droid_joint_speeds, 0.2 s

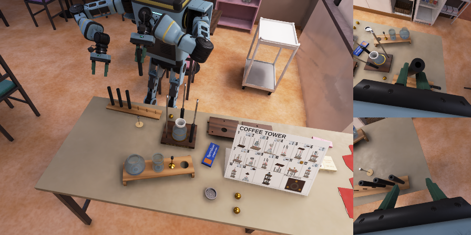R joints 84 56 -91 126 -138 66 -115, 456 -198 216, 55 15 -82, 26 -96 0, 70. L joints 98 29 -69 120 55 -113 90, 470 129 428, 64 14 -76, 23 -97 1, 20. Torso joints 506. Base. Camera 1191 670 993, -61 -27 -74, -45 89 5

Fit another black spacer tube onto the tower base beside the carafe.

[-0.01, -0.01, 0.00, -0.01, 0.00, 0.00, 0.00, 0.37, 0.62, 0.07, -0.35, -0.33, 0.45, -0.07, 0.46, 0.91, 0.001, 0.000, 0.000, 0.00]
